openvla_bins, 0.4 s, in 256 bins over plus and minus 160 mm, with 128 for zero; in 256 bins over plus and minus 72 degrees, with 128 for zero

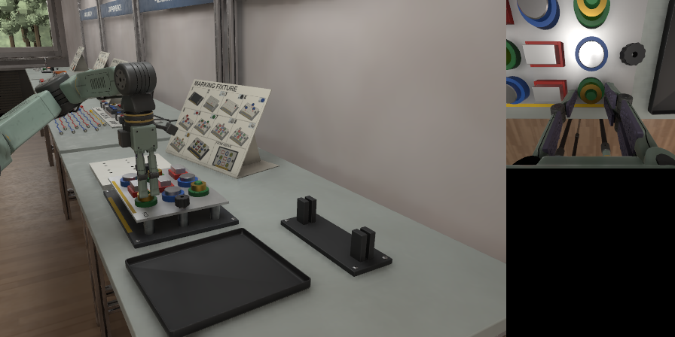R -252 39 990, 1 95 31, 48 27 -84, 47. Base. Camera 1305, 0 -95 -31

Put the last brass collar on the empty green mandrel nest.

138 71 147 128 128 128 191 128 128 128
